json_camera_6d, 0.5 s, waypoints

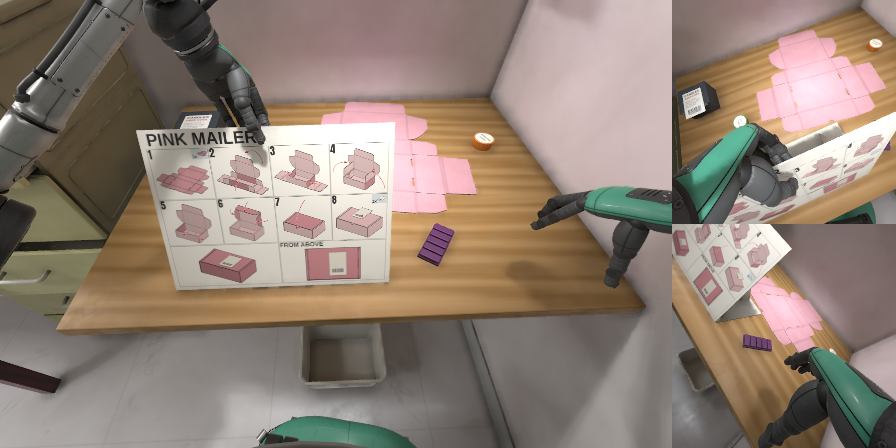R 357 37 440, 1 65 76, -45 -68 58, 96, tips 15 -12 123, 21 106 124, 4 106 125, -13 107 122, -28 104 102. L -121 -147 479, 37 87 34, 3 36 -93, 24, tips 16 -25 124, 21 -63 126, 4 -65 125, -12 -65 122, -28 -69 109. Base. Head 8 45. Camera 528, -1 -64 -77
{"right": {"position": [0.357, 0.037, 0.440], "rotation": [-0.893, 0.348, -0.287, -0.451, -0.680, 0.578], "gripper": 0.096, "thumb": [0.015, -0.012, 0.123], "index": [0.021, 0.106, 0.124], "middle": [0.004, 0.106, 0.125], "ring": [-0.013, 0.107, 0.122], "little": [-0.028, 0.104, 0.102]}, "left": {"position": [-0.121, -0.147, 0.479], "rotation": [0.931, -0.351, -0.106, 0.029, 0.357, -0.933], "gripper": 0.024, "thumb": [0.016, -0.025, 0.124], "index": [0.021, -0.063, 0.126], "middle": [0.004, -0.065, 0.125], "ring": [-0.012, -0.065, 0.122], "little": [-0.028, -0.069, 0.109]}, "base": [0.000, 0.000, 0.000], "head": [0.148, 0.788]}

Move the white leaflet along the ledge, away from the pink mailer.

{"right": {"position": [0.357, 0.037, 0.440], "rotation": [-0.893, 0.348, -0.287, -0.451, -0.680, 0.578], "gripper": 0.096, "thumb": [0.015, -0.012, 0.123], "index": [0.021, 0.106, 0.124], "middle": [0.004, 0.106, 0.125], "ring": [-0.013, 0.107, 0.122], "little": [-0.028, 0.104, 0.102]}, "left": {"position": [-0.121, -0.145, 0.474], "rotation": [0.931, -0.349, -0.111, 0.029, 0.374, -0.927], "gripper": 0.004, "thumb": [0.015, -0.034, 0.124], "index": [0.021, -0.051, 0.126], "middle": [0.004, -0.055, 0.125], "ring": [-0.012, -0.055, 0.122], "little": [-0.028, -0.059, 0.109]}, "base": [0.000, 0.000, 0.000], "head": [0.146, 0.787]}
